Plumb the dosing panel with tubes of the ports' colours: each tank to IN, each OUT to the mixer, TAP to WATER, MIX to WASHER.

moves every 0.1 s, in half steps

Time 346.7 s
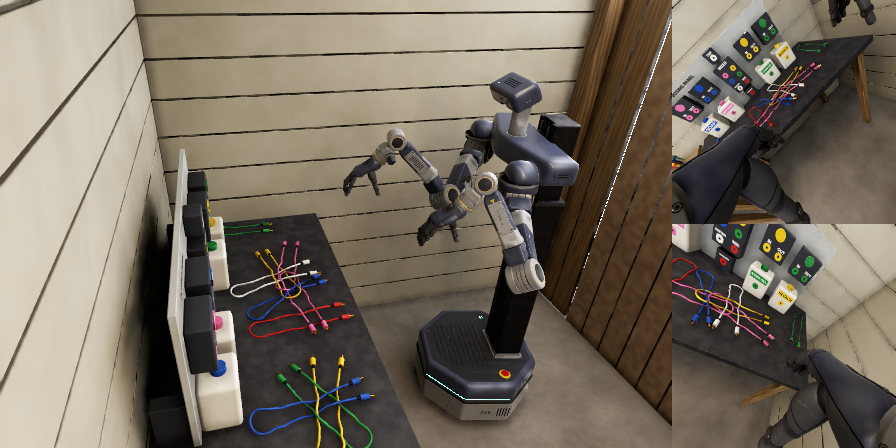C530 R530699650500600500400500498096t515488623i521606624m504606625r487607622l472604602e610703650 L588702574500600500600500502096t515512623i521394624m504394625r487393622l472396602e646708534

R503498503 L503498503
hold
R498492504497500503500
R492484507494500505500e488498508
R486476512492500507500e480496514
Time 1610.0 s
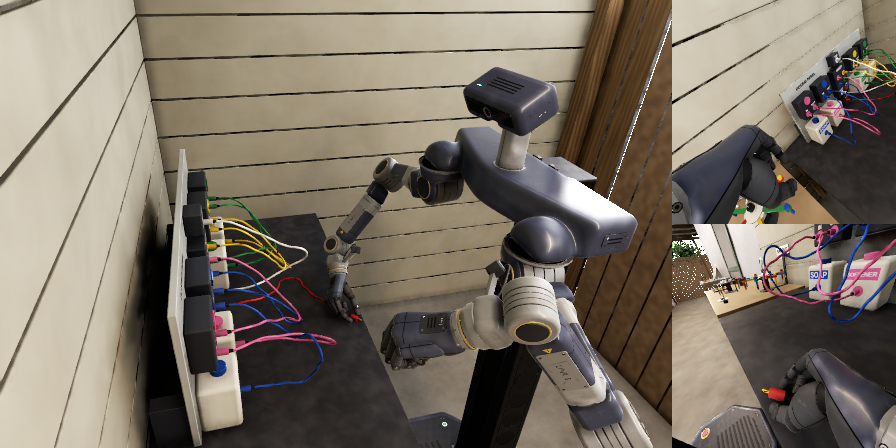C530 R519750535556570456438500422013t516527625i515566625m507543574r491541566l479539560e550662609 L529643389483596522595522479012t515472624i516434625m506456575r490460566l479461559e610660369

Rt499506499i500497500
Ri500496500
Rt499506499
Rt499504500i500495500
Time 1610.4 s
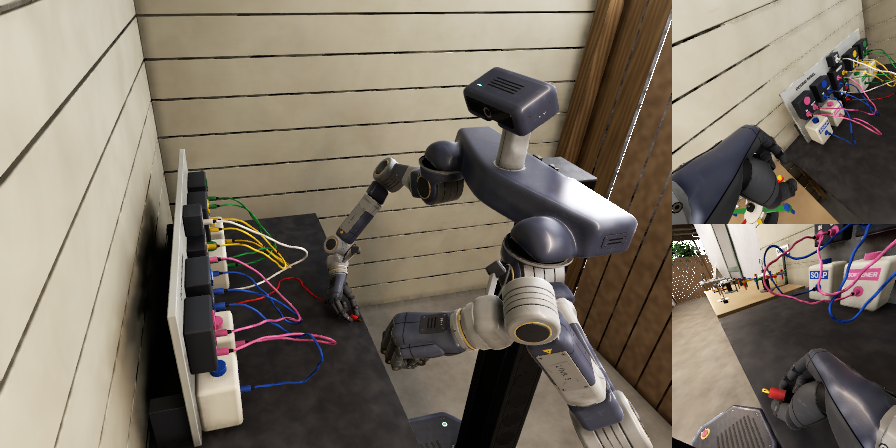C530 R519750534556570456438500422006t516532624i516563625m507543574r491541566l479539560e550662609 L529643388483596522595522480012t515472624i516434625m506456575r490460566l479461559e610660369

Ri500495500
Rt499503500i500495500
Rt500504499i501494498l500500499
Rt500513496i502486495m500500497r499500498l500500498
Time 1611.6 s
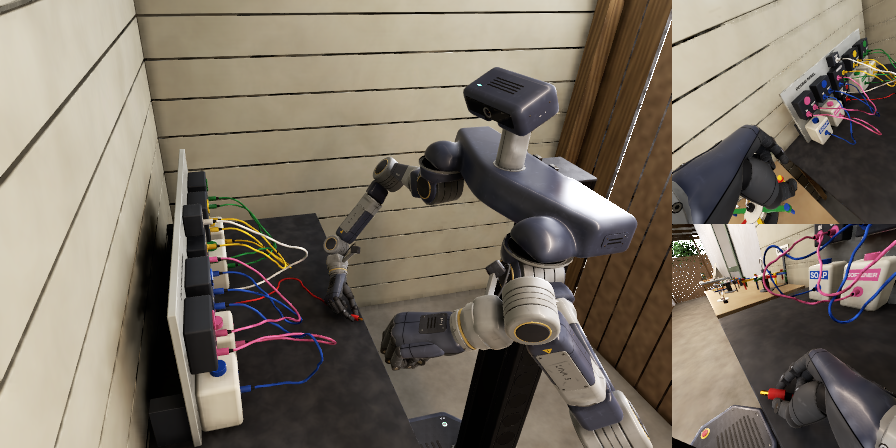C530 R519750534556571456438500422002t515534624i519559626m507544567r490540559l479540554e550662609 L529643389483596522595522480012t515472624i516434625m506456575r490460566l479461559e610660369

R492482497502506499500t500511497i498489496m500500497r500501497l500501498
R485482495502510499500t501509497i499491497m500500497l500501498
R479482494503516497500m500501498r500501498l500501498
R476484494505522496500
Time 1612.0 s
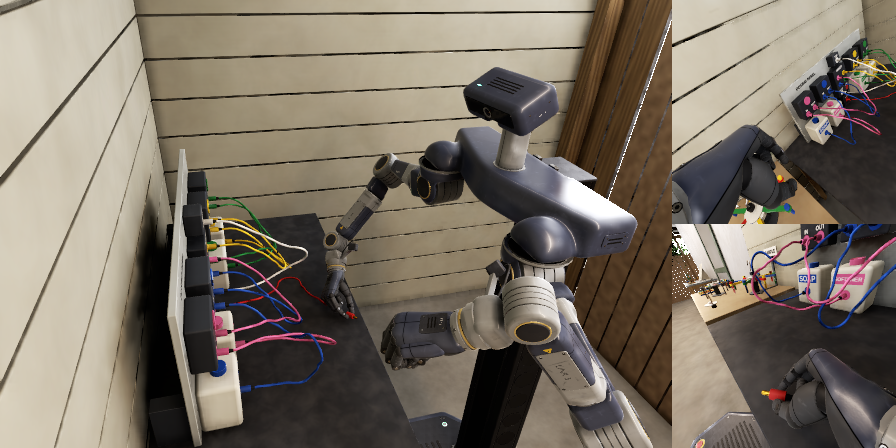C530 R514746533552571452430503428004t514533624i516559625m507544563r490542556l478541551e550659610 L529643389483596522595522480012t515472624i516434625m506456575r490460566l479461559e610660369

R474488494505524496500m500501499r500502499
R478490495502520496500
R485492497502512499500
R493496498500506500500
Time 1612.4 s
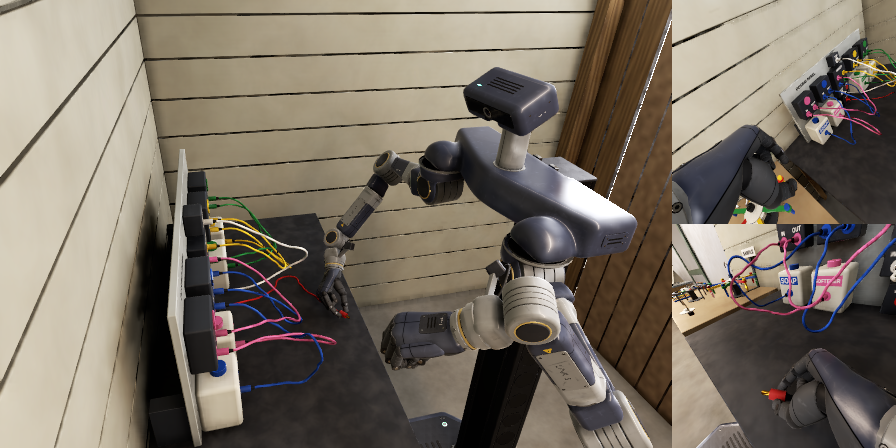C530 R510744532548570447422506437004t514533624i516559625m507545563r490543556l478542551e550657611 L529643389483596522595522479012t515472624i516434625m506456575r490460566l479461559e610660369

hold
hold
hold
R497496503502506499500
R491492502503512497500
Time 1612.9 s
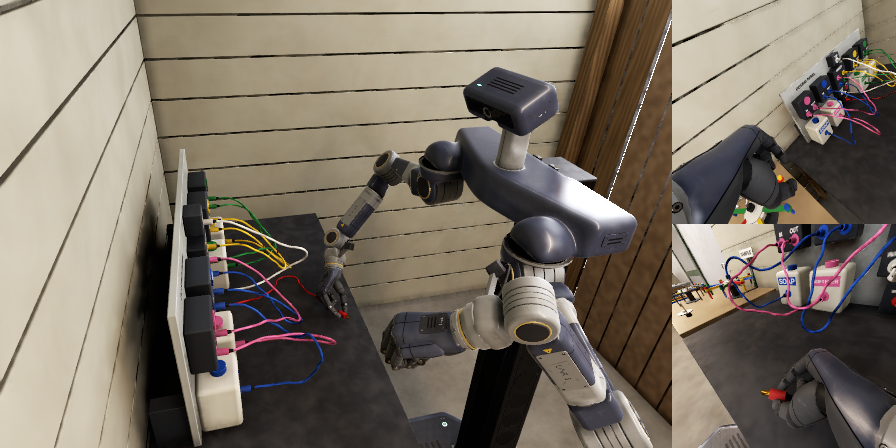C530 R509744531547570446421506440004t514533624i516559625m507545563r490543556l478542551e550656611 L529643389483596522595522479012t515472624i516434625m506456575r490460566l479461559e610660369

R487488503505516496500
R484486503506520495500
R481486506505524493500
R482486507503524495500
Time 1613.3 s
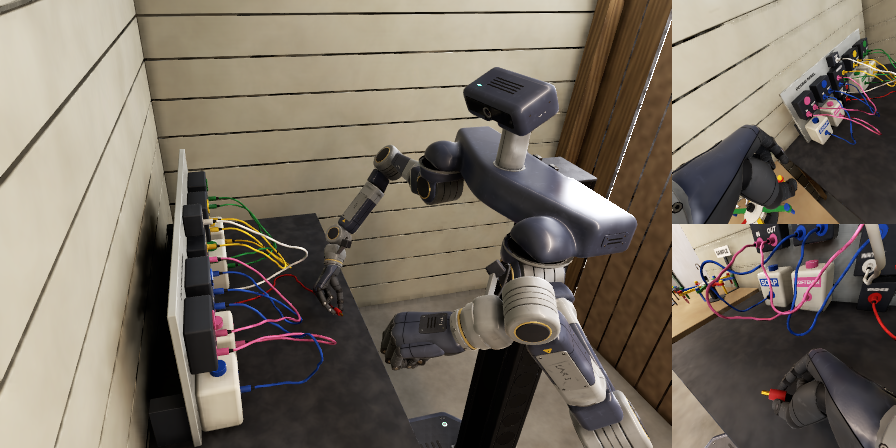C530 R505741532542571443414511450004t514533624i516559625m507545563r490543556l478542551e550652612 L529643389483596522595522479012t515472624i516434625m506456575r490460566l479461559e610660369

R481488508503524495500
R481490508503524497500
R481490508502524499500
R481492508502524499500
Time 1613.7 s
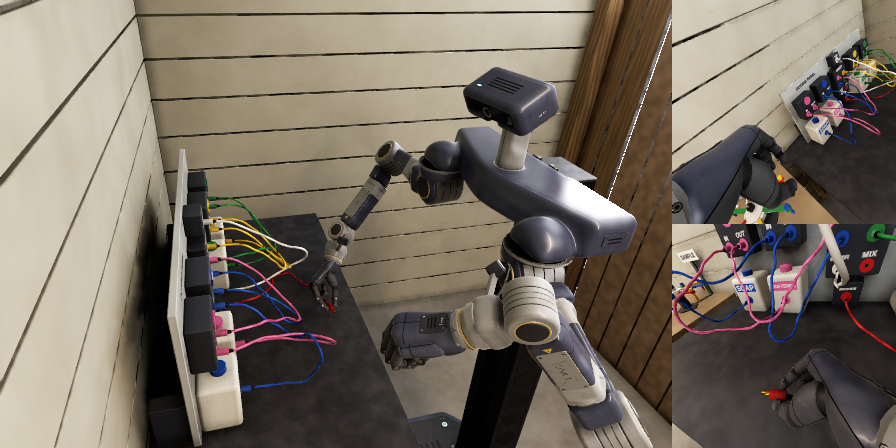C530 R500739534532571437406515469004t514533624i516559625m507545563r490543556l478542551e552649613 L529643389483596522595522479012t515472624i516434625m506456575r490460566l479461559e610660369

R481492506500524500500
R480494504498524504500
R481494503498526507500
R481494503500524506500
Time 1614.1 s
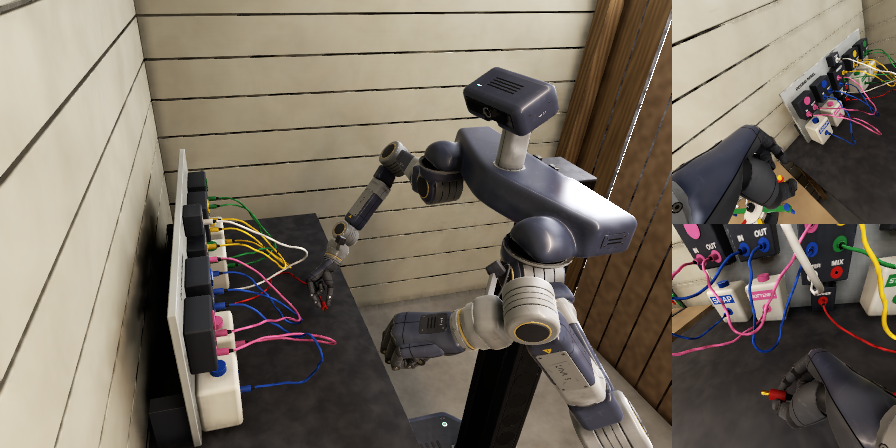C530 R495738534520571432402514485004t514533624i516559625m507545563r490543556l478542551e556650614 L529643389483596522595522479012t515472624i516434625m506456575r490460566l479461559e610660369

R481494503500524506500
R480496501499524508500
R480496501499524508500
R481496503501524507500
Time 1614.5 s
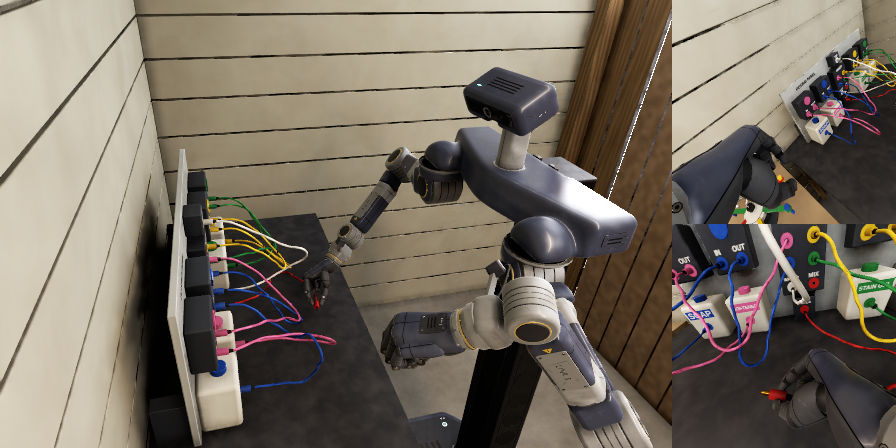C530 R489737535502571430400508506004t514533624i516559625m507545563r490543556l478542551e561656614 L529643389483596522595522479012t515472624i516434625m506456575r490460566l479461559e610660369

R480496501501524507500
R480496501501524510500
R480496501501524510500
R477496501501524507500e511536488
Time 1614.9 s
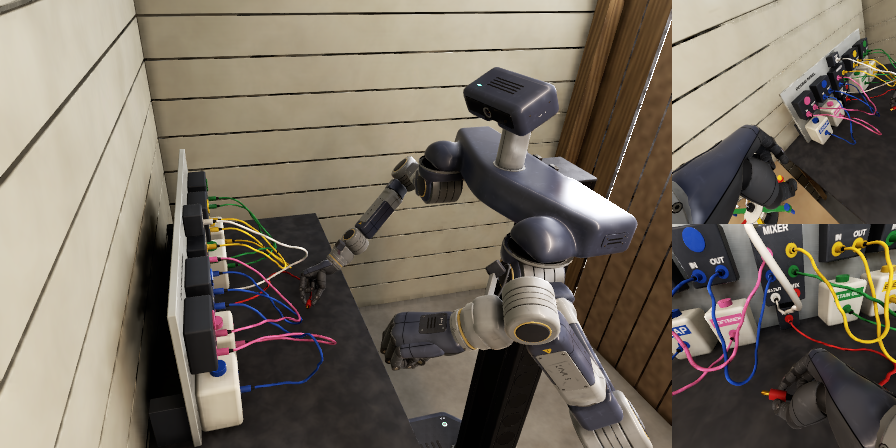C530 R484736535484571431403502524004t514533624i516559625m507545563r490543556l478542551e567664613 L529643389483596522595522479012t515472624i516434625m506456575r490460566l479461559e610660369

R474496501501524507500e501530489
R472494501501524507500e501534486
R472494501500522506500
R472494501500522503500
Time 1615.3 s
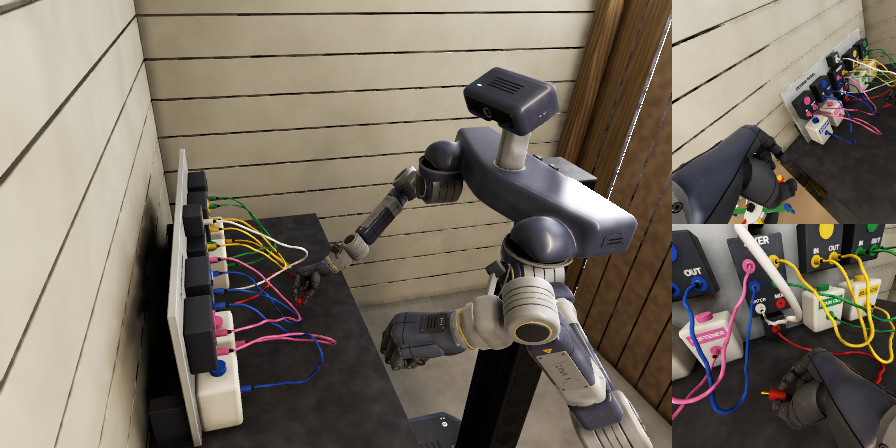C530 R477735535469570436409497541004t514533624i516559625m507545563r490543556l478542551e567671609 L529643389483596522595522480012t515472624i516434625m506456575r490460566l479461559e610660369

R467492505496520498500
R466492506489516491500
R467494507485512486500
R471494506486508483500
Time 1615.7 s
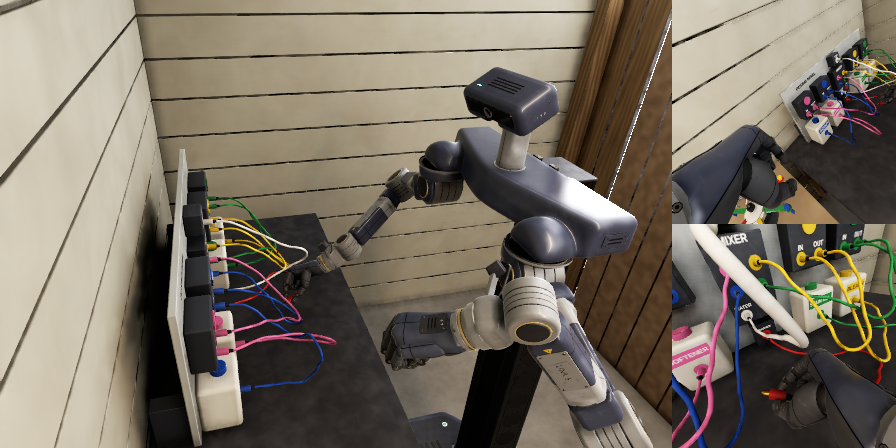C530 R469734536465568435415506552004t514533624i516559625m507545563r490543556l478542551e559670609 L529643388483596522595522480012t515472624i516434625m506456575r490460566l479461559e610660369

R475492505486506483500
R477492507483506483500
R474494506483506483500e459460501
R470492508484508485500
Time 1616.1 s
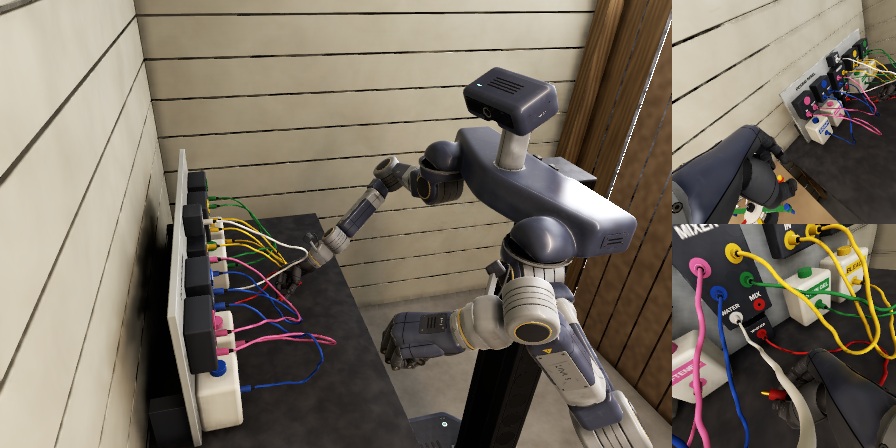C530 R464732537470564429418521554004t514533624i516559625m507545563r490543556l478542551e549661609 L529643389483596522595522479012t515472624i516434625m506456575r490460566l479461559e610660369

R465490509487512488500
R462490508491516492500e466488487
R461492507496520495500e483518486
R463494506500524497500
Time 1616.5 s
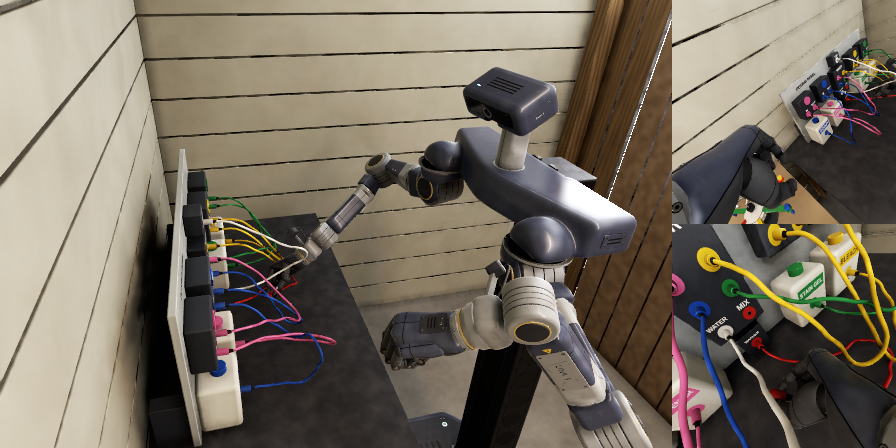C530 R456731538468560427426533559004t514533624i516559625m507545563r490543556l478542551e543659607 L529643389483596522595522480012t515472624i516434625m506456575r490460566l479461559e610660369

R464494507503526497500
R464494507502524499500
R466494506502524499500
R467492507502524499500
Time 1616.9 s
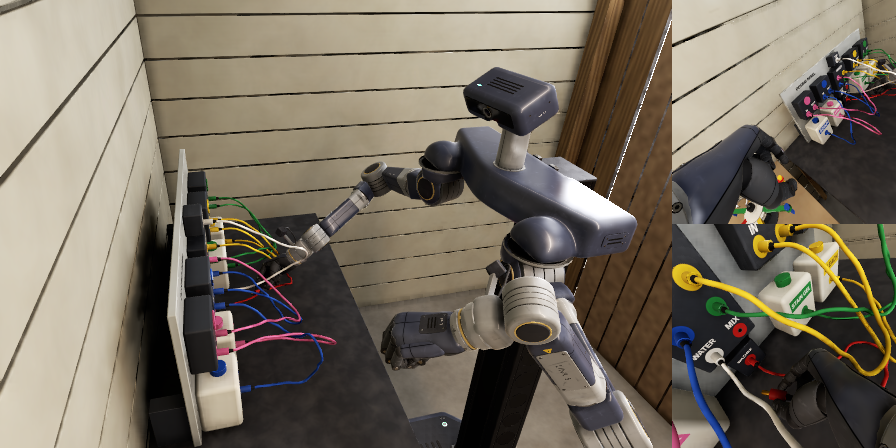C530 R447730540456562435439533572004t514533624i516559625m507545563r490543556l478542551e539664603 L529643389483596522595522480012t515472624i516434625m506456575r490460566l479461559e610660369

R467490507500522500500
R468490509497520500500e486528478
R471490509497520500500e487526479
R474488506499518498500e480512480
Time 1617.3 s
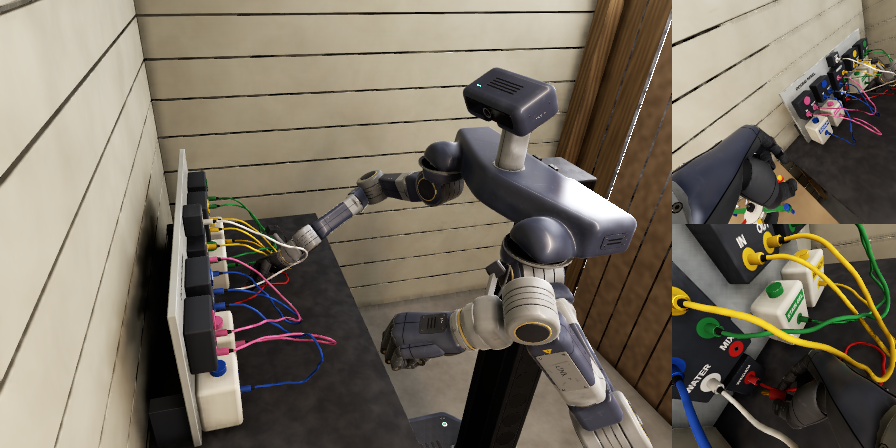C530 R439728542447562442452535581004t514533624i516559625m507545563r490543556l478542551e535669599 L529643388483596522595522480012t515472624i516434625m506456575r490460566l479461559e610660369

R474486506499516498500e479502481
R475486508497516500500e480500483
R478488508496516501500e484506485
R478488508496514501500e486510483
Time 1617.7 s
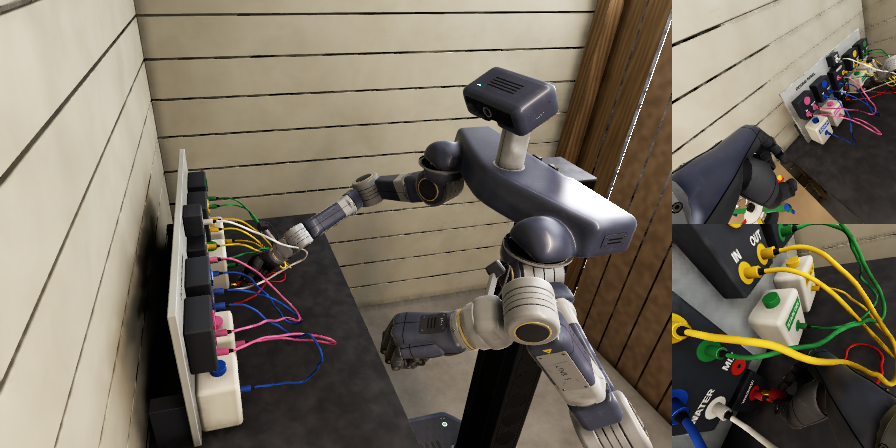C530 R433725543440561448463536585004t514533624i516559625m507545563r490543556l478542551e531670595 L529643388483596522595522479012t515472624i516434625m506456575r490460566l479461559e610660369

R481488508496512498500e491514484
R484486506496510498500e493512485
R485488505497510500500
R485490507497510500500
